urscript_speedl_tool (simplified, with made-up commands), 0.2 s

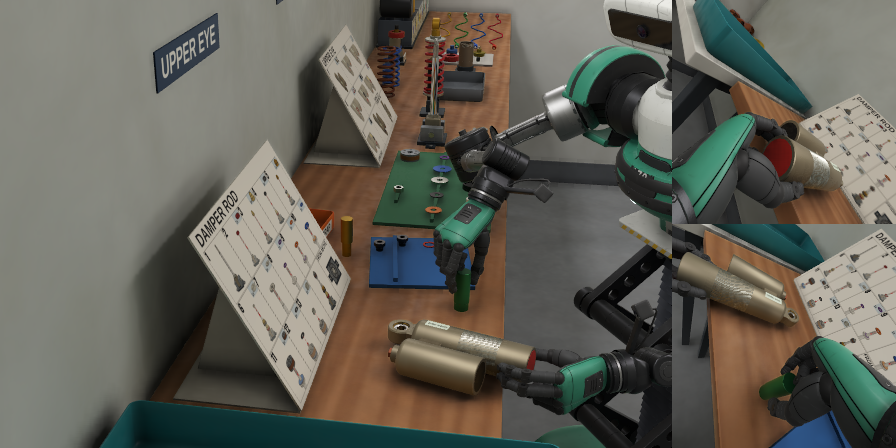R 217 715 1389, -1 100 0, -77 -1 -64, 21, tips 15 22 125, 15 72 125, 6 43 74, -10 41 66, -22 39 60. L 264 743 1172, -89 4 45, 45 1 89, 49, tips 16 -12 125, 24 -76 125, 7 -74 126, -10 -43 56, -22 -42 51. Base. Camera 767, 0 40 92, 100 0 0

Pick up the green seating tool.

right: speedl(in_tool([-0.001, 0.001, 0.008, 0.00, 0.00, 0.00]), a=5)
right: rq_move(200)
right: set_thumb([0.000, 0.000, 0.000])
right: set_index([0.000, 0.000, 0.000])
right: set_middle([0.000, 0.000, 0.000])
right: set_ring([0.000, 0.000, 0.000])
right: set_little([0.000, 0.000, 0.000])
left: speedl(in_tool([0.000, 0.000, 0.000, 0.00, 0.00, 0.00]), a=5)
left: rq_move(166)
left: set_thumb([0.000, 0.000, 0.000])
left: set_index([0.000, 0.000, 0.000])
left: set_middle([0.000, 0.000, 0.000])
left: set_ring([0.000, 0.000, 0.000])
left: set_little([0.000, 0.000, 0.000])
set_base([0.000, 0.000, 0.00])
